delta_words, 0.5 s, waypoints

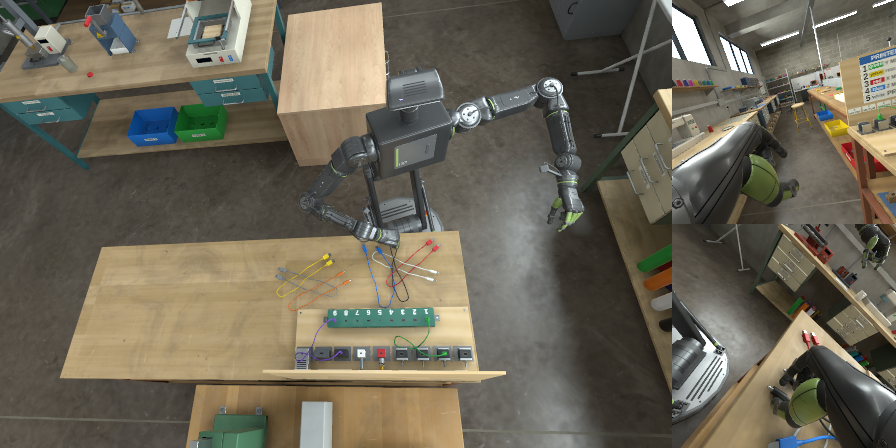R 23 1477 624, 1 100 0, 100 -1 9, 9, tips 15 29 124, 15 64 125, 6 43 74, -10 40 66, -22 39 60. L 606 1262 563, -32 79 -53, -22 48 85, 20, tips 14 -22 125, 15 -72 125, 6 -43 74, -10 -40 66, -22 -39 60. Base. Camera 1492, -13 89 44, 99 15 0

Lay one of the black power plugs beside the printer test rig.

R down 1 tipaway 0 close 7t500505500i500494500m500500500r500500500l500501500 L near 1 tipaway 0 close 1t500500500i500500499m500499500r500499499l500500500 B500500500
